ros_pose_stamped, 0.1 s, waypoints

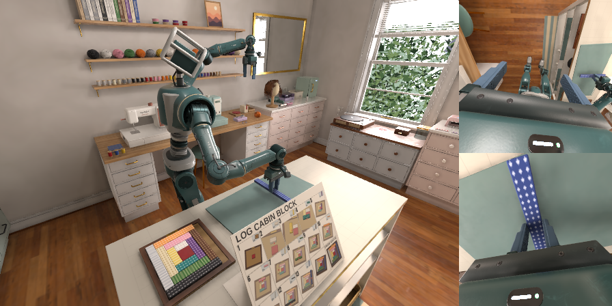R 346 -476 918, 1 1 -100, -97 -23 -1, 29. L 513 117 1385, 0 0 -100, 0 -100 0, 110. Base. Camera -212 -1173 1555, 37 81 -45, 91 -41 0
right_pose: {position: {x: 0.3460, y: -0.4758, z: 0.9184}, orientation: {x: -0.786, y: 0.619, z: -0.001, w: 0.006}}
right_gripper: {position: 0.0288}
left_pose: {position: {x: 0.5129, y: 0.1169, z: 1.3852}, orientation: {x: 1.000, y: 0.000, z: 0.000, w: 0.000}}
left_gripper: {position: 0.1100}
base: {forward: 0.0000, left: 0.0000, turn_left: 0.000}

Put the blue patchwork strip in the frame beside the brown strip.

right_pose: {position: {x: 0.1985, y: -0.5323, z: 0.9173}, orientation: {x: -0.789, y: 0.615, z: 0.001, w: 0.000}}
right_gripper: {position: 0.0228}
left_pose: {position: {x: 0.5129, y: 0.1171, z: 1.3850}, orientation: {x: 1.000, y: 0.000, z: 0.001, w: 0.000}}
base: {forward: -0.0004, left: 0.0000, turn_left: 0.000}
